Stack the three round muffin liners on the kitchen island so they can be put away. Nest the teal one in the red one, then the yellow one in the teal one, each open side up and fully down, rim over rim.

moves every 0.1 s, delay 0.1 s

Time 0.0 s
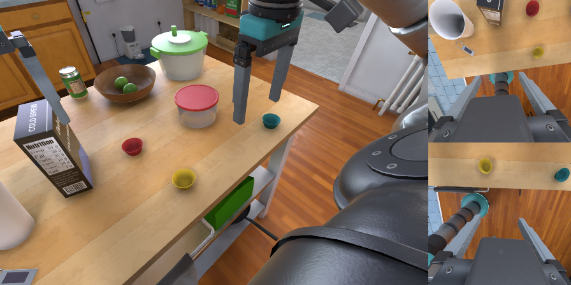C546 R519560325500600499574500568080e579529316 L439552302500600501574500567080e411509243

hold
R501502504501501500500
R504506509501502501500
R507512517502504501500
R510518526503506502500
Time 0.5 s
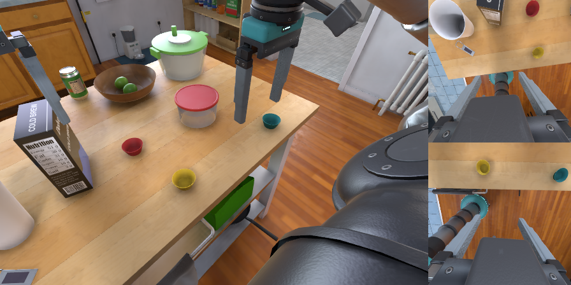C546 R521562328500600500575500566080e582526314 L439552302500600501574500567080e411509243

R513522534504507503500
R516524540505508503500
R517526542506509503500
R517527542506509503500
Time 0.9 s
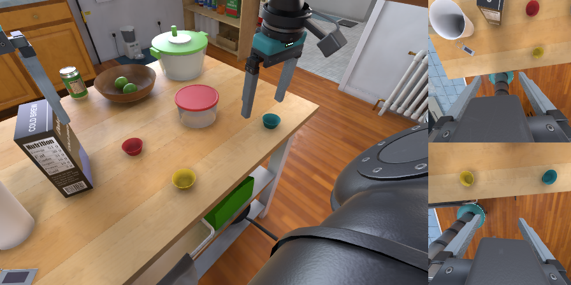C546 R527572343497600507582499557080e588514307 L439552302500600501574500567080e411509243

R517527542506509503500
R517527542506509502500
R516527541506509502500
R516527541506509503500
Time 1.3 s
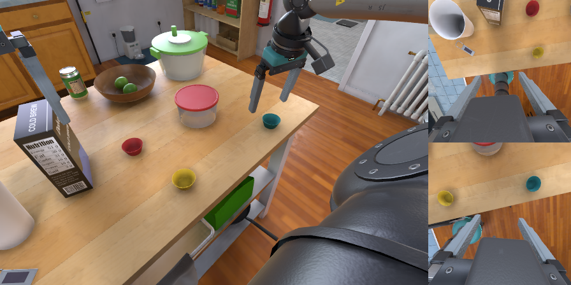C546 R535584361495599515589497545080e588515307 L439552302500600501574500567080e411509243

R516527542506509503500
R516527542506509503500
R516527542506509503500
R516527542506509503500
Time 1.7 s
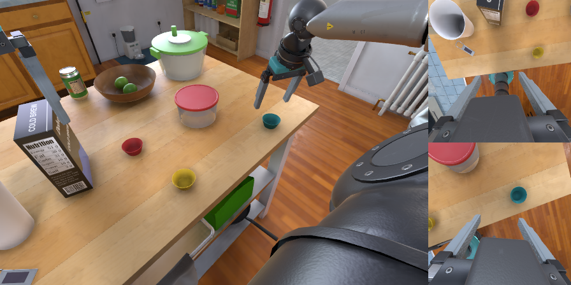C546 R542596379494597524594498533080e585522310 L439552302500600501574500567080e411509243

R515529540506509502500
R514532536506509502500
R510533528505508502500
R506531519504507502500
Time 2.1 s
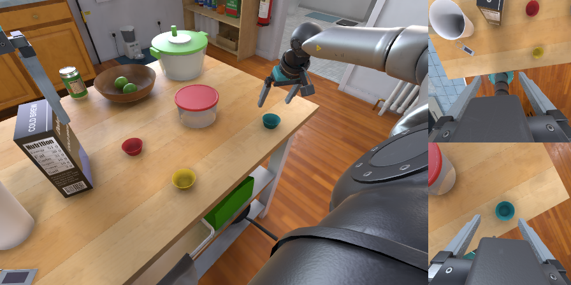C546 R549609395494594533598499520080e580534315 L439552302500600501574500567080e411509243

R502524511503505501500
R501517505502503501500
R500510501
R499504500501501500500
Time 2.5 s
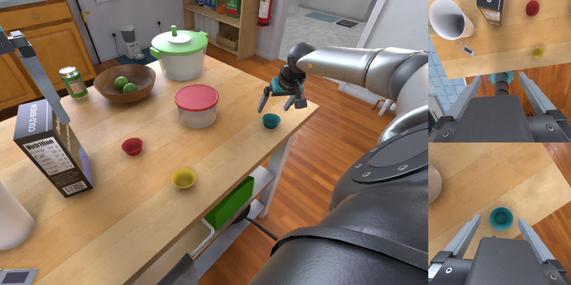C546 R551618399495593537599500514080e576541317 L439552302500600501574500567080e411509243

hold
hold
R500501500
R502506501
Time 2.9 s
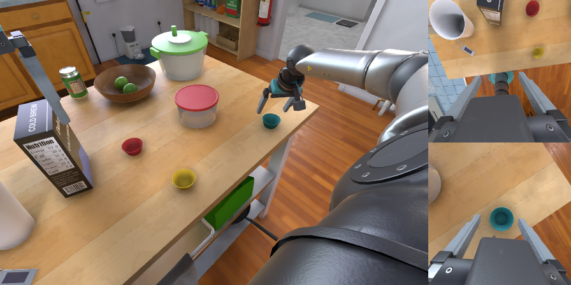C546 R551619399495593537599500514080e576542317 L439552302500600501574500567080e411509243

R503512503500500500497
R503519503
R502523503500500500497
R501520502
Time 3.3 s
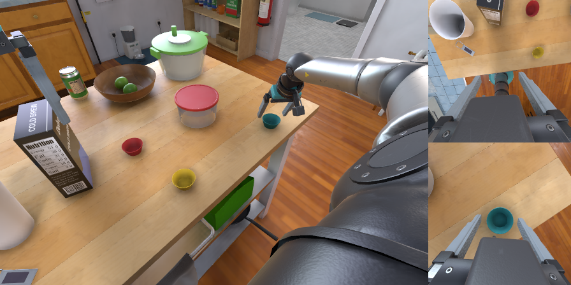C546 R552625400495593537599500514074e574545318 L439552302500600501574500567080e411509243

R500513501500500500497
R500507500
R500503500500500500497
hold
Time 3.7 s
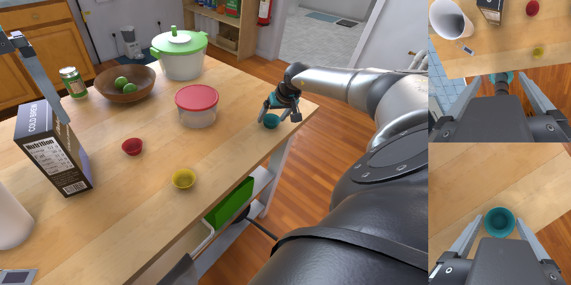C546 R552630401495593537599500514068e571549318 L439552302500600501574500567080e411509243

R500500500500500500497
hold
R500500500500500500497
hold
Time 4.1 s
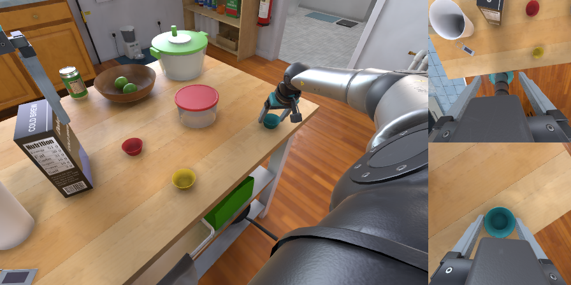C546 R552630401495593537599500514063e571549318 L439552302500600501574500567080e411509243

R500499500500500500497
R500493500
R499483499500499500500
R493471496500497500496
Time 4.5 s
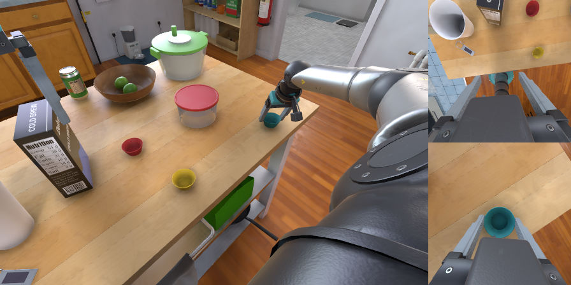C546 R552628401495593537599500514062e572548318 L439552302500600501574500567080e411509243

R486463493500497500509
R473468488500497500500
R460478483500496500500
R453490480500496500500
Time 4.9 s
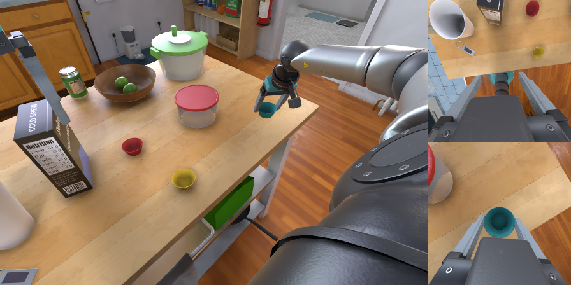C546 R543615397493593537598500518062e576540317 L439552302500600501574500567080e411509243

R450497479500496500500
R449500478499496500500
R450500478499496500500
R449500479500496500500
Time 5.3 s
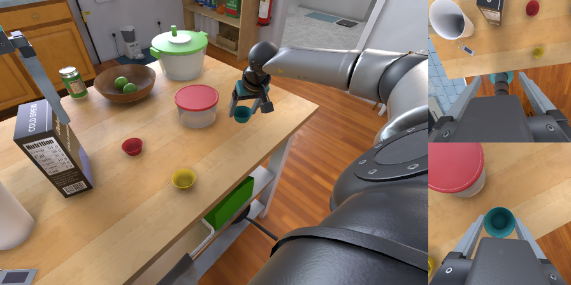C546 R521613387491593536597500524062e574543319 L439552302500600501574500567080e411509243

R449500480500496500500
R449500482500496500500
R448500484500496500500
R447500486500496500500
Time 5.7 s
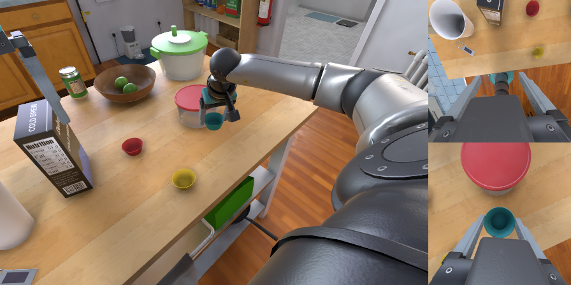C546 R498613379489593536595500530062e564550322 L439552302499600501574500567080e411509243

R447500488500496500500
R446499490500496501500
R446499492500496501500
R446500492501496500500
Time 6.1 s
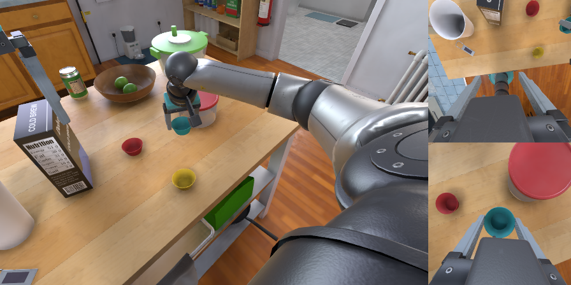C546 R474613373486593535593500536062e546557325 L439552302499600501574500567080e411509243

R446500492501496500500
R447500492500496500500
R449501492500496500500
R455504494501497500500
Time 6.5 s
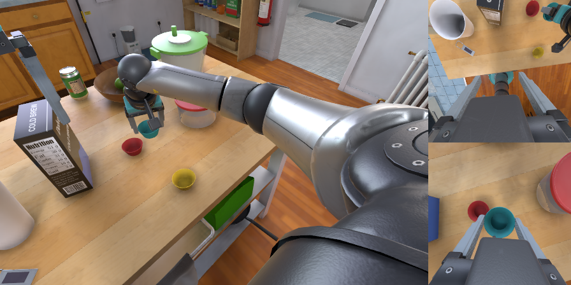C546 R451613370485593534591500541062e525559325 L439552302499600501574500567080e411509243

R465507495501498501500
R478509497500498501500
R490510499
R496506500
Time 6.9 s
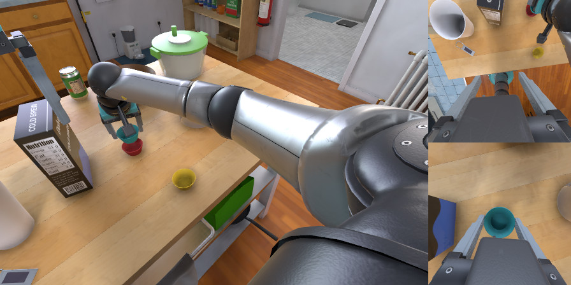C546 R438617368483593533590500544062e510558322 L439552302500600501574500567080e411509243

hold
hold
hold
R501505500
R501511500
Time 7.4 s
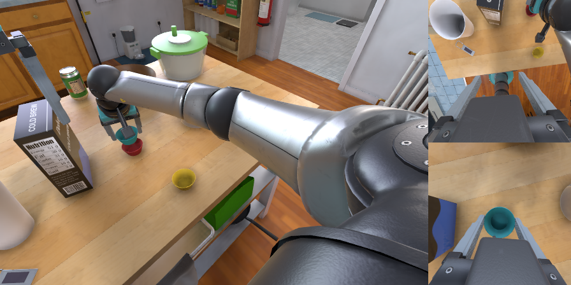C546 R437618368483593534590500544062e509558321 L439552302500600501574500567080e411509243

R501516501
R501518501
R501516500
R500512500
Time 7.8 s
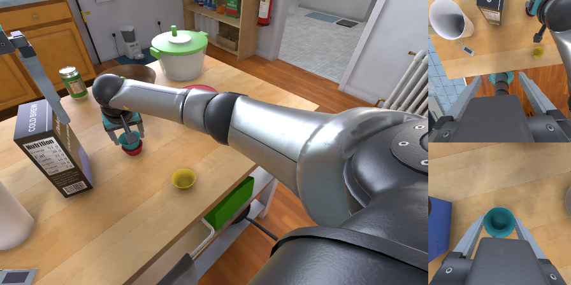C546 R438624368483593533590500544062e508560320 L439552302500600501574500567080e411509243

R500508500
R500506500
R500503500
hold
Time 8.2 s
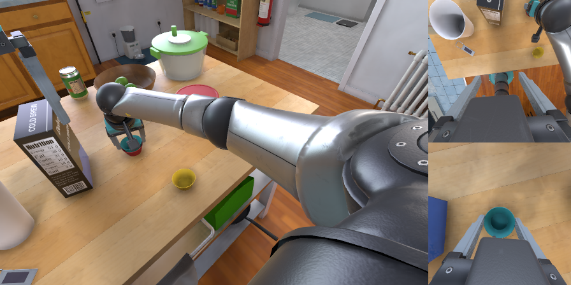C546 R438628368483593534590500544062e508561319 L439552302500600501574500567080e411509243

hold
R500502500500500500518
hold
hold
hold
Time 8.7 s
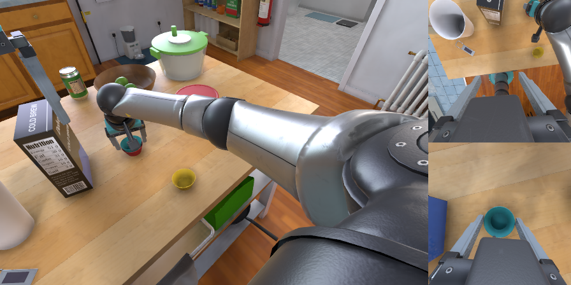C546 R438628368483593534590500544072e508561319 L439552302500600501574500567080e411509243

hold
hold
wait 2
R500494499
R502486498500499500500
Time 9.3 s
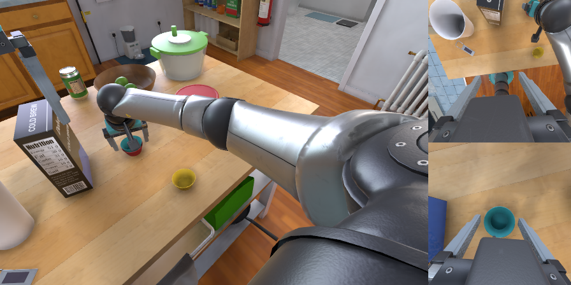C546 R438628368483593534590500544080e508561319 L439552302500600501574500567080e411509243

R507475496500498500500
R513469491500498500500e522498509
R524474483500497499500
R534484476500497499500
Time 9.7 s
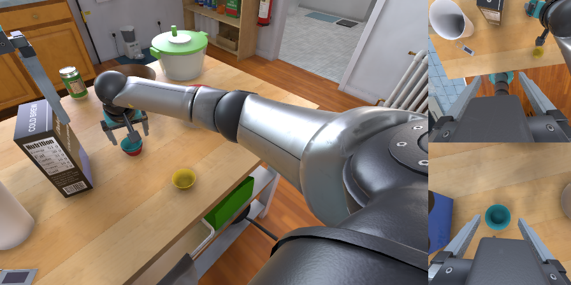C546 R440618366482593533589500546080e514560322 L439552302500600501574500567080e411509243

R540493472500497500500
R541500471499497500500
R541503470499497499500
R540504470499497499500
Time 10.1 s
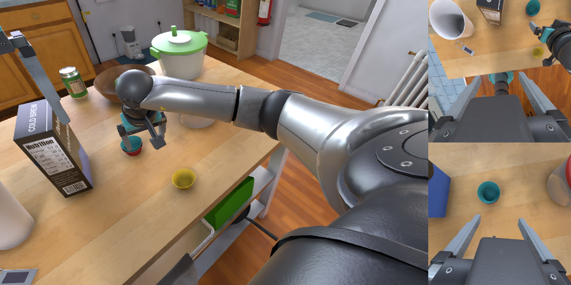C546 R456614355480592533586500551080e534561324 L439552302500600501574500567080e411509243

R540506471499497500500
R538507473499498500500
R530511478499498499500
R521514484500498499500
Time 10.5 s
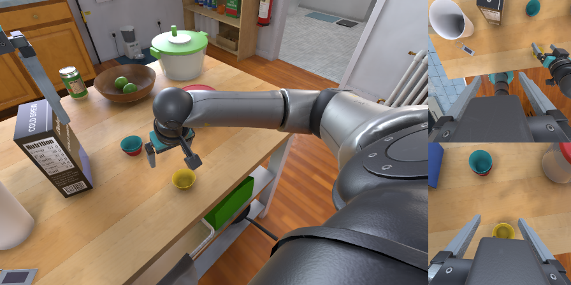C546 R474615342479592532584500554080e554559322 L439552302500600501574500567080e411509243

R512514490e513503493
R506511496499499500500
R502507499
hold
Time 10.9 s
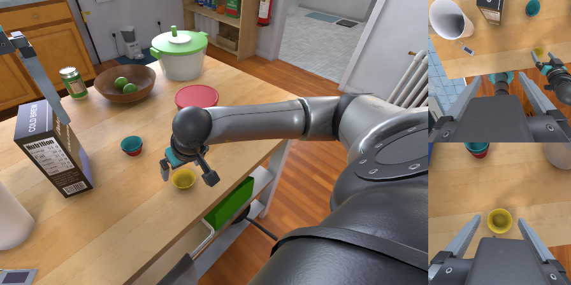C546 R480621337479593531583500556080e560559320 L439552302500600501574500567080e411509243

hold
hold
R500504500
R501509499500500500497
R501514498
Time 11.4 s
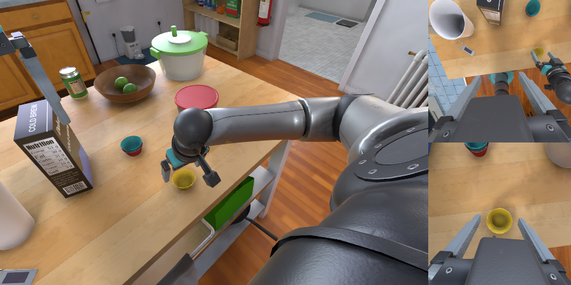C546 R480622337479593531583500556080e560559320 L439552302500600501574500567080e411509243

R501516499500500500497
R501514500
R500509500500500500497
R499505500
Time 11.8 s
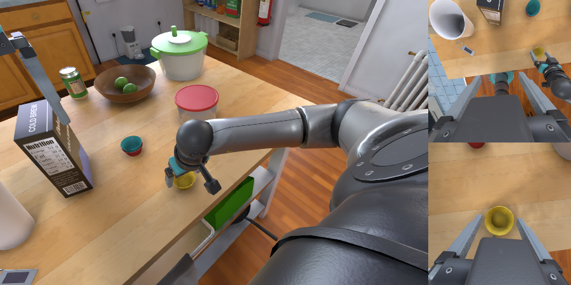C546 R481628337479593531583500556074e560562318 L439552302500600501574500567080e411509243

R500503500500500500497
hold
R501500500500500500497
R500500500
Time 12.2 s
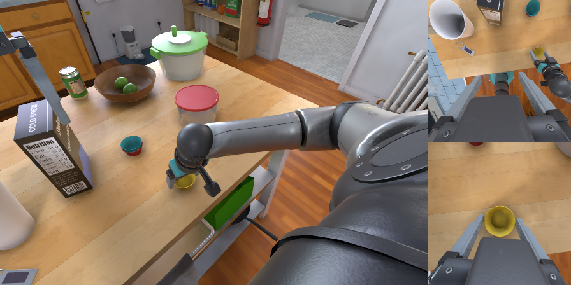C546 R481630337479593531583500556068e560562318 L439552302500600501574500567080e411509243

R500500500500500500497
hold
R500499500
R500493499
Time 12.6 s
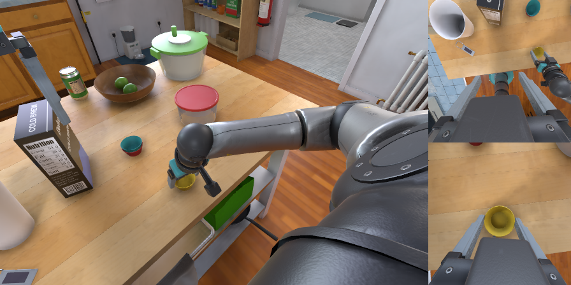C546 R481630337479593531583500556063e560562318 L439552302500600501574500567080e411509243

R499485500
R497472502500499500500
R493463504500497500500
R483463512500497500500
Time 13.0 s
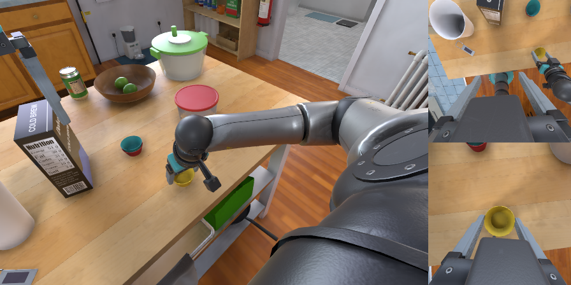C546 R480623337479593531582500557063e560560319 L439552302500600501574500567080e411509243

R472470521500497500500
R463482527500497500500
R459493530500498500500
R457498531500498500500
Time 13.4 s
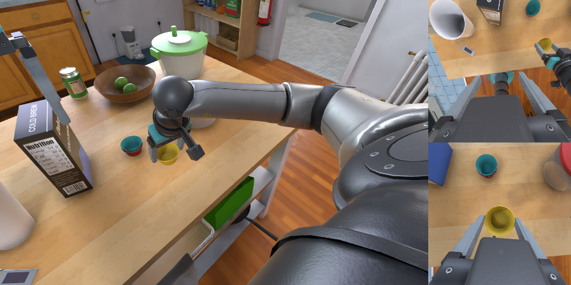C546 R469610345477593529580500561063e550558324 L439552302499600501574500567080e411509243

R457499531501497500500
R458500531501497500500
R460501529501497500500
R466505525501498501500
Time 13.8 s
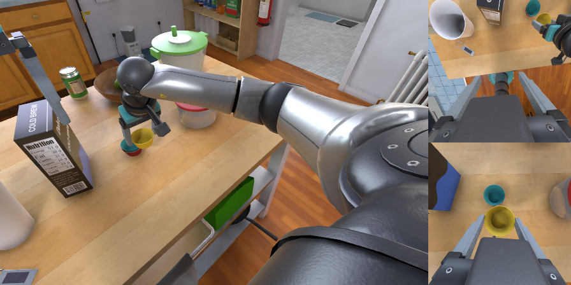C546 R450610359477593528577500564063e529558326 L439552302499600501574500567080e411509243

R474508520501499501500
R484510512
R493510506501499500500
R498507503
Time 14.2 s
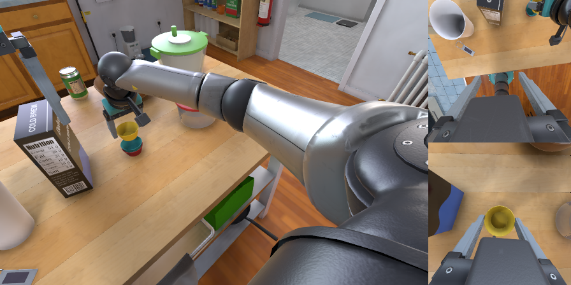C546 R438613367476593528576500565063e515556324 L439552302499600501574500567080e411509243

hold
hold
hold
R500505500
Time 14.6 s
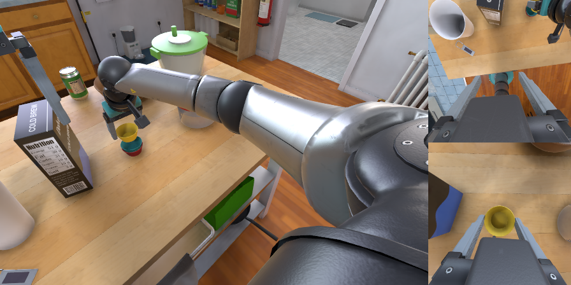C546 R438615368476593528575500566063e514557324 L439552302500600501574500567080e411509243

R500511499
R500516499
R500518500
R500517500
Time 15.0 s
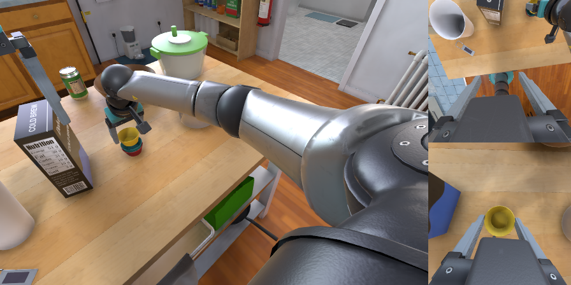C546 R438620368476593528575500566063e514558323 L439552302500600501574500567080e411509243

R500513500
R499508500
R500505500
hold
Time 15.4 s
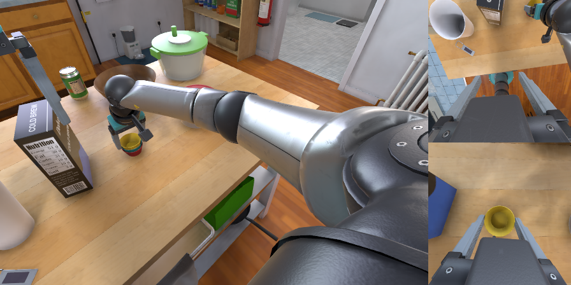C546 R438625367476593528575500566063e513560322 L439552302500600501574500567080e411509243

R500501500
hold
hold
R500501500500500500517
Re500504498
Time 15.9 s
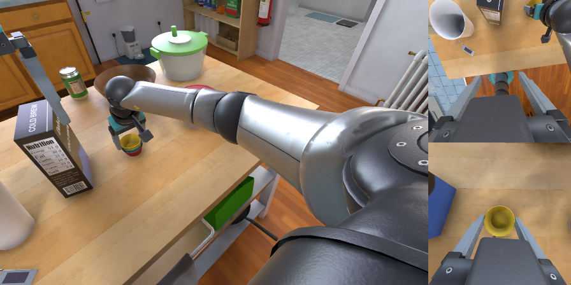C546 R438625368476593528575500566063e512560322 L439552302500600501574500567080e411509243

hold
hold
R500496500
R500491500
